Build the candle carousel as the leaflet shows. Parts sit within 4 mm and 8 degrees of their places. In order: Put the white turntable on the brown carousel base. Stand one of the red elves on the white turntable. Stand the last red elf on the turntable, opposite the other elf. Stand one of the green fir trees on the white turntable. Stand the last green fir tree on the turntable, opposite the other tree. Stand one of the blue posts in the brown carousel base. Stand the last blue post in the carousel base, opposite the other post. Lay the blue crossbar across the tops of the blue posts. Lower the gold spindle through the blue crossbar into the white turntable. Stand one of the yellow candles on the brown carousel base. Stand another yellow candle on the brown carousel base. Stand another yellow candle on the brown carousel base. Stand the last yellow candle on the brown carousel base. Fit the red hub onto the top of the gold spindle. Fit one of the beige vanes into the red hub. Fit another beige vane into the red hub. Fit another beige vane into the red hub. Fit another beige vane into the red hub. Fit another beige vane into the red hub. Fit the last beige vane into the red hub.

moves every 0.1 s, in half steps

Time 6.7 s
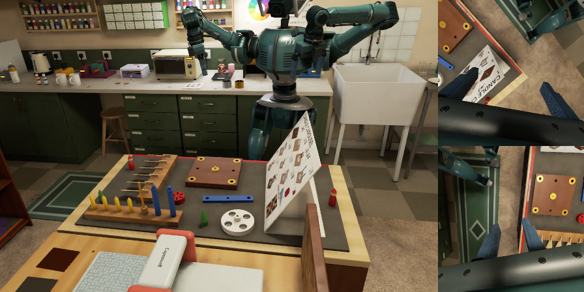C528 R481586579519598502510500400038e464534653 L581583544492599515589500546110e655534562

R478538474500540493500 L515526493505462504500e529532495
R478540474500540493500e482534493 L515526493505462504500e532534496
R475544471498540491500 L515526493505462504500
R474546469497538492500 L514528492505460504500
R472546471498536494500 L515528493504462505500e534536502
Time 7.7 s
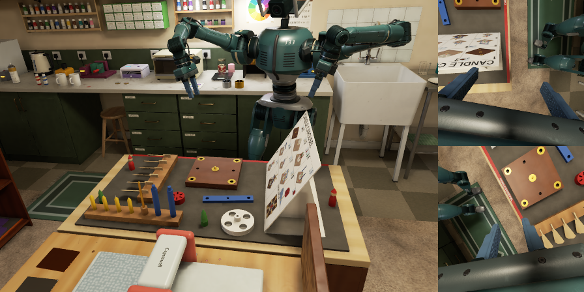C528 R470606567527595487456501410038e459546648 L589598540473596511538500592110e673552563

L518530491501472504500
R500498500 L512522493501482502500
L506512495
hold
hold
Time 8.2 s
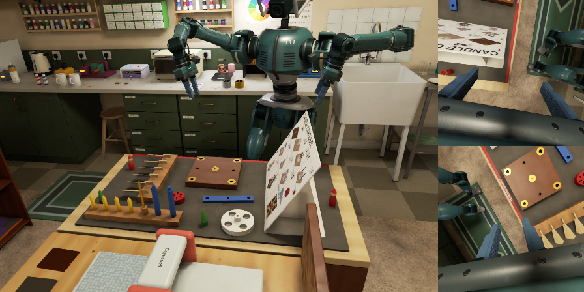C528 R470605567527595487456500410038e459546648 L592603538470595507524500597110e677557565

hold
B501500503
B506500514
L500500500 B513501529
B519502544
B525503556
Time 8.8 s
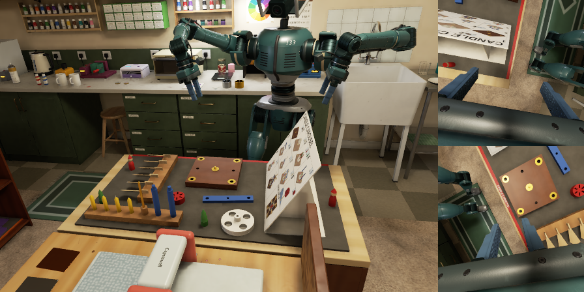C528 R475605555528595489463500407038e459546635 L599603535470595505517500599110e681557568

B529504565
B532504572
B533504576
B533504576
B530504571
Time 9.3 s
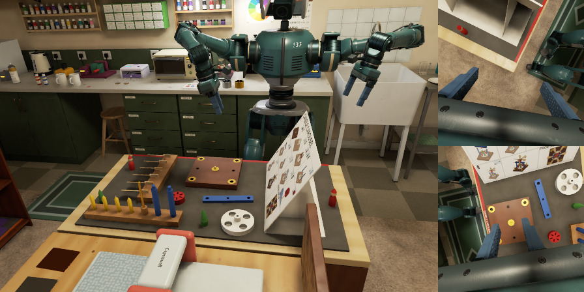C528 R501606515530595497488500401038e464546589 L625603528469595497491500600110e696557581

B527504563
B524503555
B519502543
B512501527
B505500512
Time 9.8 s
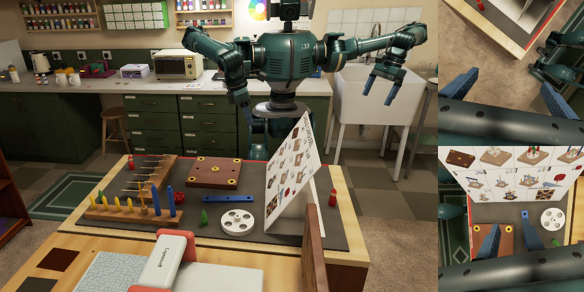C528 R524606491530595503506501400038e475546558 L645603527470595492473500596110e705557593

hold
hold
hold
hold
R497514490500506500500
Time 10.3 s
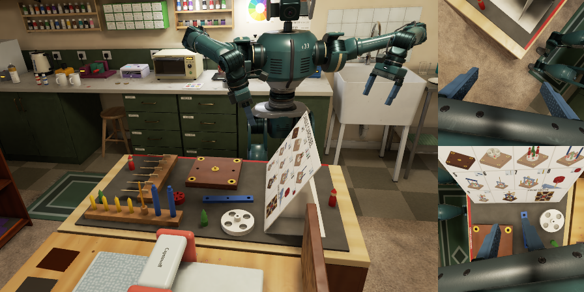C528 R524605492530595502507500400038e475546558 L645603528470595492473500596110e705557593

R494530479500514497500
R491548469501524494500e495536486
R490558460500532493500e493544485
R487560460498536494500
R489554463498538494500
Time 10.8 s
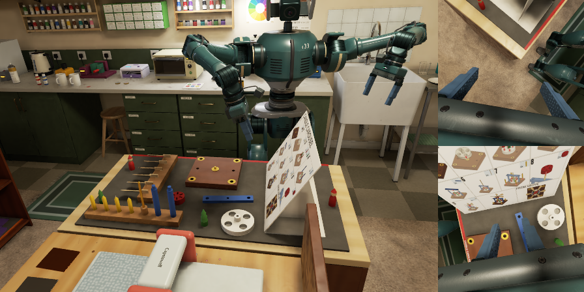C528 R522617483534594495485501401038e474554554 L645603528470595492473500596110e705557593

R490550465497538492500
R490546465497538492500
R489546466495538494500
R490546467496536495500
R491544469495536494500e498526494
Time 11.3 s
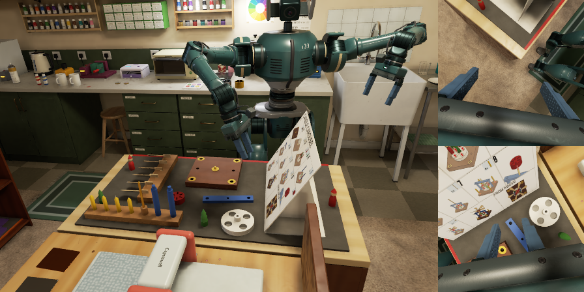C528 R520630474536591481452500412038e474560552 L645603528470595492473500596110e705557593

R491542469495536494500e500526493
R488542469495538494500e501522494
R490542467495538496500e506524491
R491542469495536496500e506528491
R490542467494536495500
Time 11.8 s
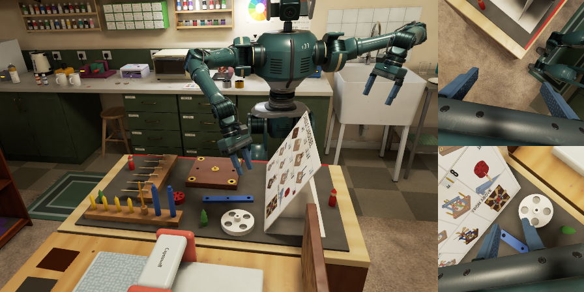C528 R518641466531589466426500433038e475567551 L645603528470595492473500596110e705556593

R487544467492538496500
R487544467492538496500e514522489
R487544467493536498500e514534489
R484548467493536498500e519538485
R485552464493538498500e528536481
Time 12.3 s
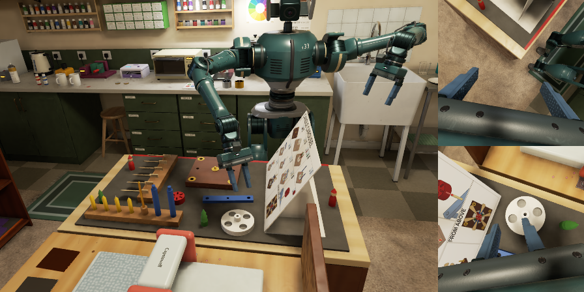C528 R514653457520585452408500461038e479574547 L645603528470595492473500596110e705557593

R484552462493538498500e535538483
R486554463493534498500e538546484
R486550465493528500500e539548485
R489540476496520501500
R492524483497512500500
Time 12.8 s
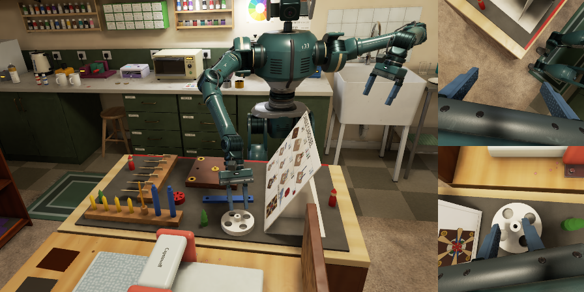C528 R511666448507583444401500488038e488585543 L645603527470595492473500596110e705556593

R497512492497506500500
hold
hold
hold
R496508498
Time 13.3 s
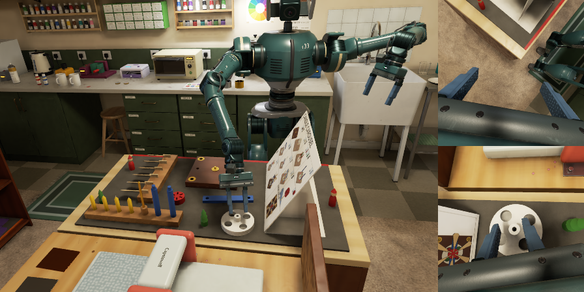C528 R510668447505582443400500490038e490587543 L645603528470595492473500596110e705556593

R494518499
R496526501
R498526501
R500522500
R502516499
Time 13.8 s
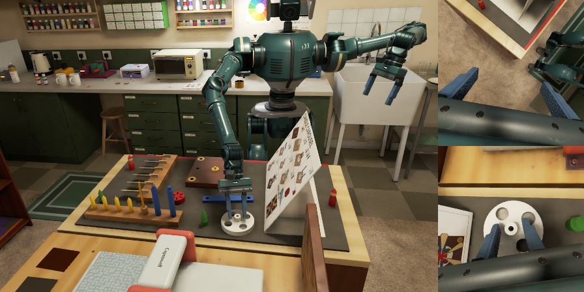C528 R509674447506582443400500490038e492591543 L645603528470595492473500596110e705556593

hold
hold
hold
R498500501500500500462
hold
hold
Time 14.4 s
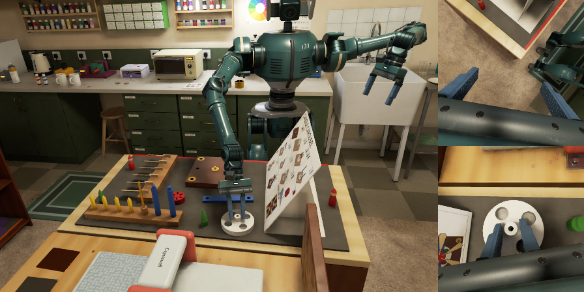C528 R509674447506582443400500490025e492592543 L645603528470595492473500596110e705556593

hold
hold
hold
R500492500
R498478504
R493466523
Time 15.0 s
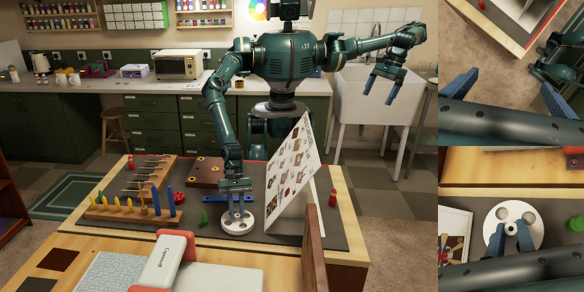C528 R509672448505582443400500490021e491590543 L645603528470595492473500596110e705556593

R485464557500498500500e420452531
R479468584500496500500e398460551
R476474597500496500500e403464557
R477482598502494499500
R477486601502494499500
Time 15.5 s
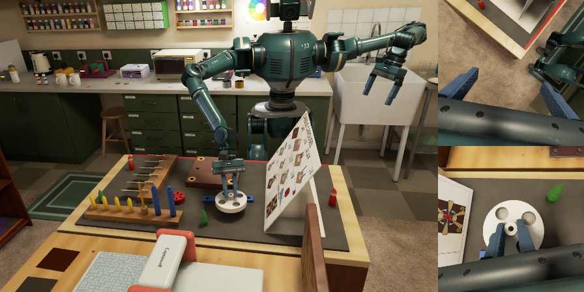C528 R504665468507582443401500487021e469580554 L645603528470595492473500596110e705557593

R475486602500494500500
R475486602500494500500
R475486602502494499500
R474486601500494500500
R474486601501494502500
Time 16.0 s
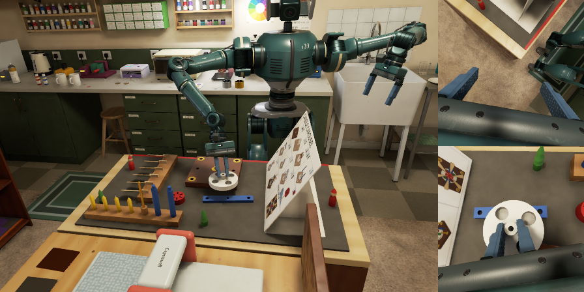C528 R497661495510581443402500482021e451578576 L645603528470595492473500596110e705557593

R474486601
R474486601502496499500
R476488597500494500500
R477498585
R483514566
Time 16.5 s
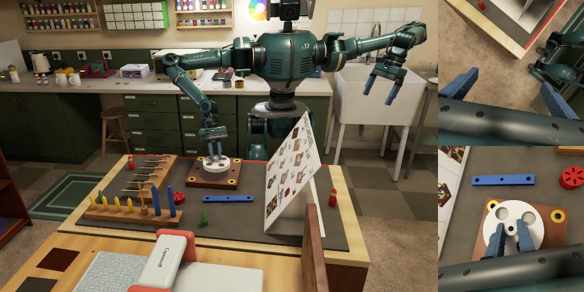C528 R491657520512581443402499478021e442579603 L645603528470595492473500596110e705557593

R489524541502498499500
R496524518
R498518504
hold
hold
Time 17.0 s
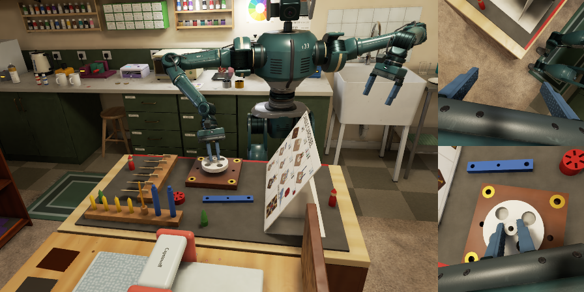C528 R490662525513582444403500478021e441579606 L645603528470595492473500596110e705557593

R500500500
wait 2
R501502502
R501506502
R501510502
R498514501
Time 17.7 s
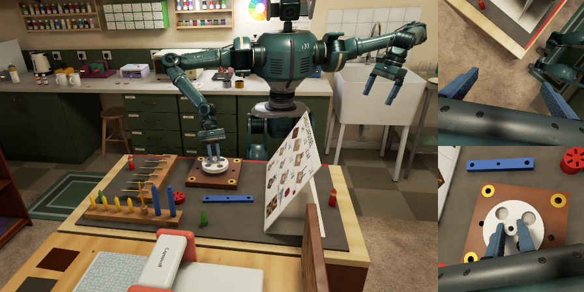C528 R490664525513582444403500478021e441579605 L645603528470595492473500596110e705557593

R498518501
R500518500
hold
R500502500
hold
hold
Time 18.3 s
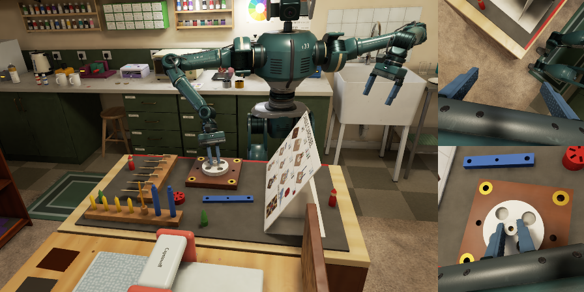C528 R490667525513582444403500478021e442580604 L645603528470595492473500596110e705557593

R500500500500500500517
hold
hold
hold
hold
hold
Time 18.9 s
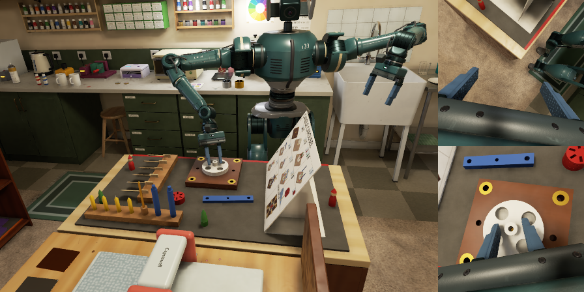C528 R490667525513582444403500478038e442580604 L645603528470595492473500596110e705557593

R500492500
R500476500
R482462503501506502500
R450456508504518502500
R421464512507528502500
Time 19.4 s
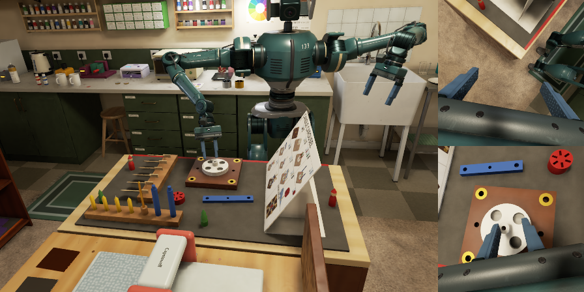C528 R483659526508583445401500486038e441579610 L645603528470595492473500596110e705557593

R408482515508534501500
R404498516510538500500
R408502515509538498500
R413500514509538498500
R417500516509538498500
